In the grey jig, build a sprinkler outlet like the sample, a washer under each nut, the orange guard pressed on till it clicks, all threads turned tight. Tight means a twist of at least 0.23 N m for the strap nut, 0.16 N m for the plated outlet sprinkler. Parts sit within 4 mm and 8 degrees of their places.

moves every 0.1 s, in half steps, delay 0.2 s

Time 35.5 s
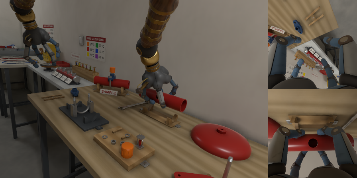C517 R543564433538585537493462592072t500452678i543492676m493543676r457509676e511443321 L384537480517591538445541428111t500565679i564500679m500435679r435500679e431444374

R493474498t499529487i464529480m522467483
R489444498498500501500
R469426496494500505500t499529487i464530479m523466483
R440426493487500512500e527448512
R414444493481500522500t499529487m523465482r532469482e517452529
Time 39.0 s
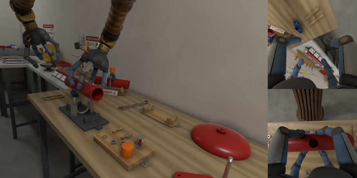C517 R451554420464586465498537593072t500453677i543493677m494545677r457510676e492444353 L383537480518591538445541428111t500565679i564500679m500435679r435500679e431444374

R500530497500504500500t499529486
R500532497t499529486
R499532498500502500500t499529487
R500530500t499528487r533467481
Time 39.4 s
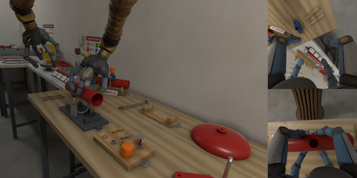C517 R452561420463586465500537593072t500454677i543493677m494545677r457511676e488447354 L383537480518591538445541428111t500565679i564500679m500435679r435500679e431444374

R500532497t499528487e469512521
R498532497t499528487e467512523
R500524500t498528487e470510520
R500518500t498528487e473510518
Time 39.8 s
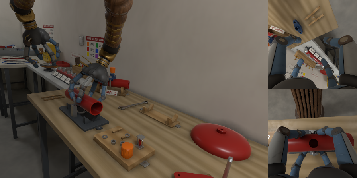C517 R452570420462586465500538593072t500454677i543493677m494545677r457511676e482451356 L383537480518591538445541428111t500565679i564500679m500435679r435500679e431444374

R500512497t498528487e478508514
R500506497t498528487e482506513
R500500500t498528487e487502512
R499496498t498528487e490500510
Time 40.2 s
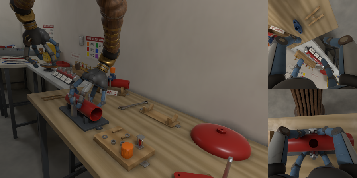C517 R451576420462586465500538593072t500454677i543493677m494545677r457511676e476454359 L383537481518591538445541428111t500565679i564500679m500435679r435500679e431444374

Rt498528487r534467481e492502506
Rt498528487
Rt498528487m527463479
Rt498528487
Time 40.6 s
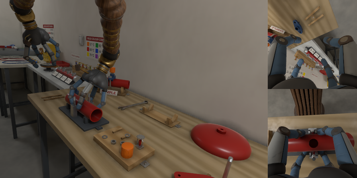C517 R451577420462586466500537593072t500454677i543493677m495545677r458511676e475454359 L383537480518591538445541428111t500565679i564500679m500435679r435500679e431444374

R499498496t499522491i470522485m520469485r531480485
Rt500508498i489505497m504490497r510491497
R498496497t500499500i500500501m499500500r499500500
R498496497t500499500i501500500m500501500
Rt500499500i502501500m501501500r499499500
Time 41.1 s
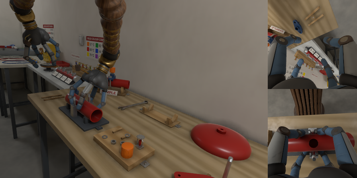C517 R452577420462586466500537593073t500453677i543493677m494545677r458512676e475455359 L383537480518591538445541428111t500565679i564500679m500435679r435500679e431444374

Rt500498500i502502500m502502500r498498500
Rt500494500i508503500m503506500r492496501
Rt500485501i518505501m505515501r482495502
R499494498i520507501m506517501r479494501
R506478505t500493501i512505501m503510501r488491501
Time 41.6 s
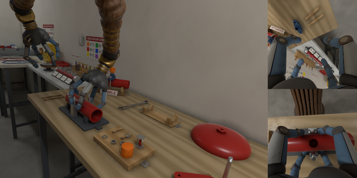C517 R452576420463586466500537593081t500449677i547493677m494549677r453512677e475454359 L383537480518591538445541428111t500565679i564500679m500435679r435500679e431444374

R516458511i503503501r496493501
R521438517m500500501r501496501e528468511
R522428519e533462510
R517432512r501499500e529468505
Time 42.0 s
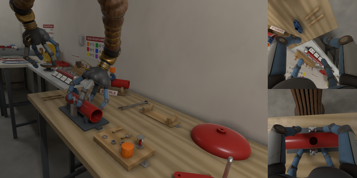C517 R453572422463586466500537593107t500437678i565499679m499564678r435502678e478453359 L383537480518591538445541428111t500565679i564500679m500435679r435500679e431444374

R509446508t500499500m501500500e520476503
R502464503
R500478500
R499488498
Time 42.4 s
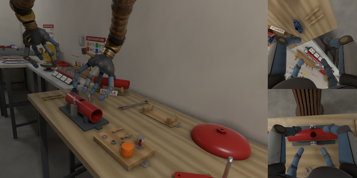C517 R457558425463586466500537593107t500437679i563500679m500564679r436500679e486445358 L384537480518591538445541428111t500565679i564500679m500435679r435500679e431444374

R499494498
R499496498
hold
hold
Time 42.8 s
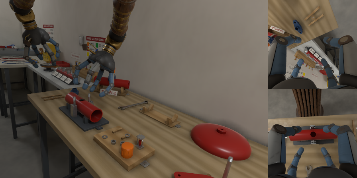C517 R458555426463586466500537593108t500436678i563500679m500564679r436500679e488444358 L383537480518591538445541428111t500565679i564500679m500435679r435500679e431444374

hold
hold
hold
R499498496
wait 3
Rt500498501i505500501m500502500r496500501
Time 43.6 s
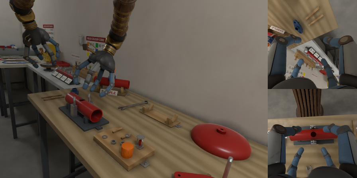C517 R458555425463586466500537593108t500436678i563500679m500564679r436500679e488444358 L383537480518591538445541428111t500565679i564500679m500435679r435500679e431444374

Rt500487504i519500501m500513503r481500502
Rt500475504i554500495m500530503r445500495
Rt500465500i560500489m500537500r429500482
Rt500468497i557500478m500532497r448500482
Rt500481496i529500485r474500485
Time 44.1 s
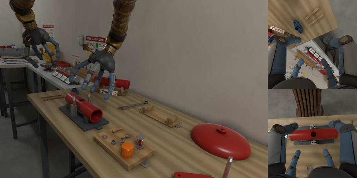C517 R458555425463586466500537593149t500416683i600500680m500585683r398500680e488444358 L383537480518591538445541428111t500565679i564500679m500435679r435500679e431444374

Rt500492498i514500490r489500491
Ri507500494r492500493
hold
Ri504500497r498500498
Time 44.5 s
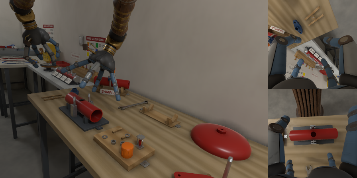C517 R458555425463586466500537593195t500390679i641500661m500609679r357500661e488444358 L383537480518591538445541428111t500565679i564500679m500435679r435500679e431444374

R508500484500498500500t500509500m500495500 L510508500t500494500i494500500m500506500r506500500
R525502461502498499500t500513500m500489500 L531524504500498500500t500489500i489500500m500511500r511500500
R544502442510490497500m500489499e558490444 L553540507490492503500t500488500i488500500m500512500r512500500
R556502428522474496500t500508499m500490499e576478422 L570550510476484505500t500488500i487500500m500512500r513500500
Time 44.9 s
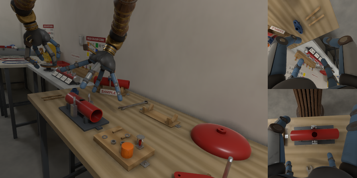C517 R459555423463586465499537593191t500396679i647500657m500606680r354500658e489444357 L385539481518591538445541427105t500562679i562500679m500438679r438500679e431444374

R561502418531462494500t500505500m500490500e581476401 L578554513468478507500t500488500i487500500m500512500r513500500
R562502413534454492500t500505500m500488500e575476390 L583558517463474511500t500488500i487500500m500512500r513500500
R561502411533452487500t500506500m500488500e566472389 L583558520463474511500t500488500i487500500m500513500r513500500
R561502411531450484500t500507500m500489500e556468392 L576554520468478511500t500495500i494500500m500511500r506500500
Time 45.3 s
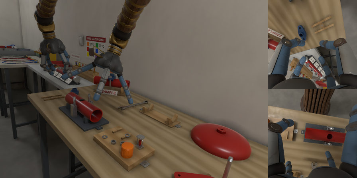C517 R472557407474593476479519596165t500407679i646500657m500592679r354500658e505440338 L401552483510597521454523414073t500545679i546500679m500453679r454500679e436435385

R562502410528448481500t500507500m500488500e548462398 L561546514476484511500t500495500i495500500m500506500r505500500
R562502410525450481500t500507500m500488500e540460404 L542532509486492505500t500496499i494500498m500504498r506500498
R557502416519458483500t500508500m500488500e529464415 L524520502t500499500i498500500m500501500r502500500
R545502433510476490500t500508500m500488500e517474439 L512510499t500499500r501500500
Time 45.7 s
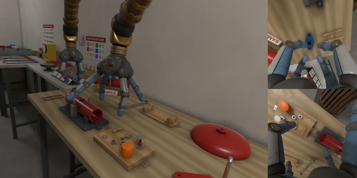C517 R488558388493599493444502583142t500415679i646500657m500577679r354500658e519432312 L417563487500600500467500406053t500536679i536500679m500464679r463500679e436428405

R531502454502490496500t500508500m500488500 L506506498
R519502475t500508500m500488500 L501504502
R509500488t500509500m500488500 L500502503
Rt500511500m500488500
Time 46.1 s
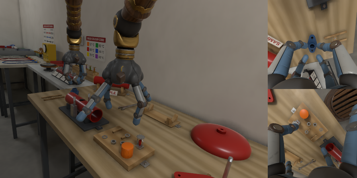C517 R498559375500600500430500572117t500425679i646500657m500562679r354500658e524426296 L420566486499600500467500406050t500534679i535500679m500465679r465500679e435430407

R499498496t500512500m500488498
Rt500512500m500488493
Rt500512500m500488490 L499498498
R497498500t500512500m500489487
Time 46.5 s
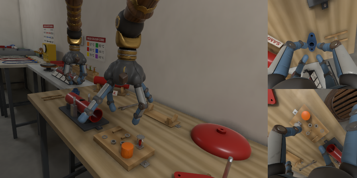C517 R499559374500600500431500572088t500439679i646500657m500547678r354500658e524425295 L420566487500600500467500406050t500534679i535500679m500465679r465500679e435430407

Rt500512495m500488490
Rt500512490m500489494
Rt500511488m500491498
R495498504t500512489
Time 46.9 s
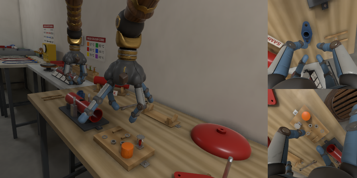C517 R499559374500600500431500572057t500456676i646500657m500532664r354500658e524425294 L421566487500600500467500406050t500534679i535500679m500465679r465500679e435430407

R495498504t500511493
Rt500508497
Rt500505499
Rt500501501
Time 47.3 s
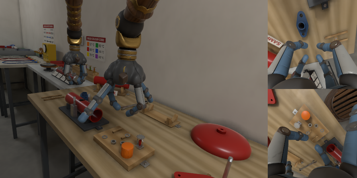C517 R499559374500600499431500572035t500471663i646500657m500525663r354500658e524426295 L420566487500600500467500406050t500534679i535500679m500465679r465500679e435430407

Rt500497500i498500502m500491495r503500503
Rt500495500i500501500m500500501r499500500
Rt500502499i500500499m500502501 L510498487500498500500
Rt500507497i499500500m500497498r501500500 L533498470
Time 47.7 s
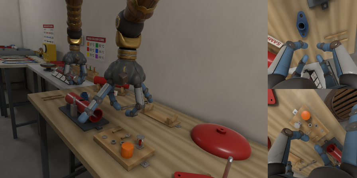C517 R499559374500600499431500572030t500471663i645500658m500521661r355500658e524426295 L421566487500600500467500406050t500534679i535500679m500465679r465500679e435430407

Rt500513493i496500503m500486490r505500504 L553498454500498500500
Rt500499501i503500497m500501501r499500499 L566496445502496499500
R497498500502500499500t500497503i503500498m500507504 L558496451502496499500e513490460
Rt500496504m500510506r495500496 L539498465500498500500e507492480
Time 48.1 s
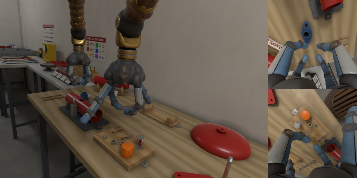C517 R499559374500600499431500572015t500480658i638500664m500515657r361500663e524426295 L430566479500600500469500405050t500534679i535500679m500465679r465500679e437429401

R496498501i505500496r495500496 L521500479
Ri505500496r496500496 L512500489
Rr497500497 L504498495
Rr497500497 L500498497
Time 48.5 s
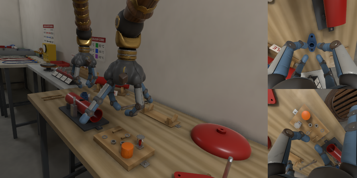C517 R499559374500600500431500572030t500475663i644500660m500524663r356500660e524426295 L439566472500600500470500405050t500534679i535500679m500465679r465500679e439427393

Rr496500496
L499498498
hold
Rr497500497
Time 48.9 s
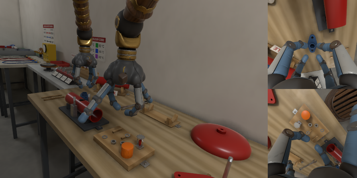C517 R499559374500600500431500572030t500475663i646500658m500525663r357500660e524426295 L439566472500600500470500405050t500534679i535500679m500465679r465500679e439427392

hold
hold
Rr497500497 L496516501
L496532501e482540506
L496538501e476554498
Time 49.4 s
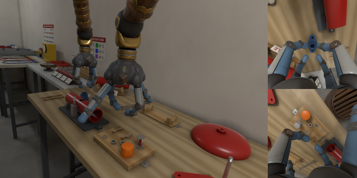C517 R499559374500600500431500572030t500475663i646500658m500525663r358500661e524426295 L439566472500600500470500405050t500534679i535500679m500465679r465500679e439427392

Rr497500497 L497538500e477546503
L497532500
Rr497500497 L497522500
Rr497500497 L497514500
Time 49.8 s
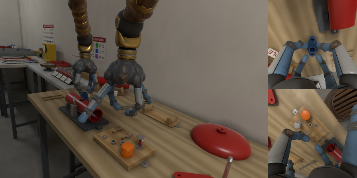C517 R499559374500600500431500572030t500475663i646500658m500525663r359500662e524426295 L439575472500600500470500405050t500534679i535500679m500465679r465500679e435435392

Rr497500497 L497510500
Rr494500494 L496506501
L497502500
L497500500
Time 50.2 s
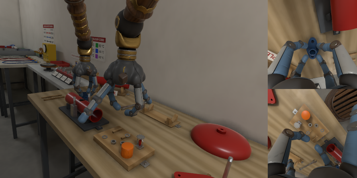C517 R499559374500600500431500572030t500475663i646500658m500525663r361500664e524426295 L439578472500600500470500405050t500534679i535500679m500465679r465500679e434438393

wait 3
Lt500495500i494500500m500506500r506500500
Lt500489500i488500500m500512500r511500500
Lt500488500i487500500m500513500r509500500
Lt500488500i499500499m500501499r500499499
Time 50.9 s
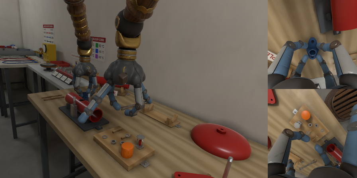C517 R499559374500600500431500572030t500475663i646500658m500525663r360500663e524426295 L439578472500600500470500405048t500533679i534500679m500466679r467500679e433439393

Lt500499498i491500495m499508495r509499495
Lt500497495i488501493m499511493r513499493
Lt500494496i485501494m499515495r516500495
Lt500493497i488500495m499512496r512500496
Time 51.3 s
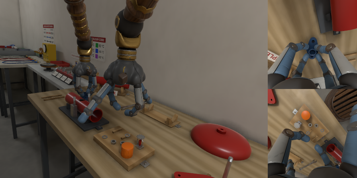C517 R499559374500600500431500572030t500475663i646500658m500525663r360500663e524426295 L439578472500600500470500405030t500522680i528499679m501473679r471500679e433439393

L497490500t500492498i489500496
L496478498t500492496i487499494m500512494r511499495
L497460500t500491496i486500494m500513494r513499494
L497448500t500491495i485500493m501514493r514500493
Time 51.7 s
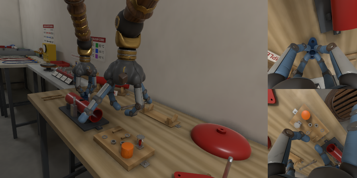C517 R499559374500600500431500572030t500475663i646500658m500525663r360500663e524426295 L439578472500600500470500405024t500522678i521500677m500479678r478501677e434438393

L497450500t500490495i484500492m501516492r515500492e516470498
L497464500t500489494i483500490m501517491r516500491
L496480501i482500490m501518490r517499491
L496490501t500488493i481500489r518499490
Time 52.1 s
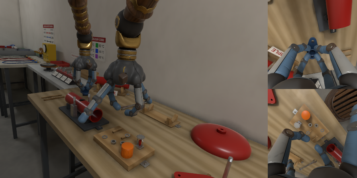C517 R499559374500600500431500572030t500475663i646500658m500525663r360500663e524426295 L439569472500600500470500405023t500521678i521500678m500479678r479501677e437432390

L496492501t500487493i480500489m501519489r519499490
L497494500
hold
hold
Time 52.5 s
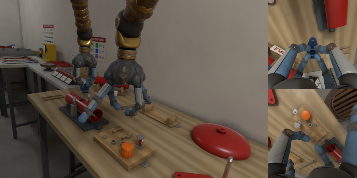C517 R499559374500600500431500572030t500475663i646500658m500525663r360500663e524426295 L439566472500600500470500405023t500521678i521500678m500479678r479500677e438431390

L499468488500504500500
L502442476500512500500
L508444461500528500500e517468459
L507460447498542501500
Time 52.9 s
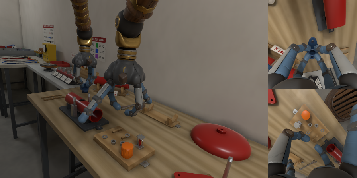C517 R499559374500600500431500572030t500475663i646500658m500525663r360500663e524426295 L439563471500600500469500405023t500521678i521500678m500479678r479500677e439429388

L511470442500550500500
L511478442500552500500
L510484440498552501500e496500442
L510488440498552501500e493500445
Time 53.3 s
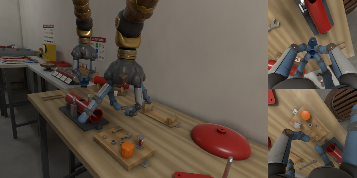C517 R499559374500600500431500572030t500475663i646500658m500525663r360500663e524426295 L442554460500600500443500418023t500521678i521500678m500479678r479500677e441424374

L511488439500552500500e490502440
L511486439500552500500i480500488m501520488r519500489
L508486438498550501500
L510486437498550501500
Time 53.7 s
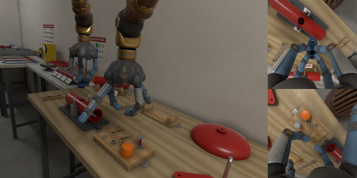C517 R499559374500600500431500572030t500475663i646500658m500525663r360500663e524426295 L445551447500600500415500448023t500521678i521500678m500479678r479500677e440424359

L512486433500550500500e482502441
L514488432499544498500e481498442
L510494437499526498500e484496452
L509500446500510500500e489492466
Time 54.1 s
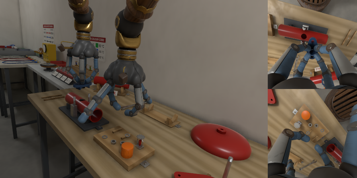C517 R499559374500600500431500572030t500475663i646500658m500525663r360500663e524426295 L448548432499600500401499485022t500521678i521500678m500479677r479500677e435425343

L505504466e494500485
L502506486e497504500
L498506497
L497502500
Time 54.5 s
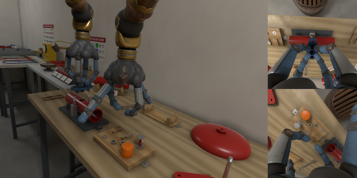C517 R499559374500600500431500572030t500475663i646500658m500525663r360500663e524426295 L451549421500600500400500498022t500521678i521500678m500479677r479500677e432424334

L497500500
hold
hold
hold
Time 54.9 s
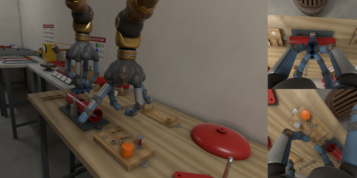C517 R499559375500600500431500572030t500475663i646500658m500525663r360500663e524426295 L451550420499600500400499497022t500521678i521500678m500479677r479500677e431424334

L494502499
L494506499
L496508501
L497508500
L497508500
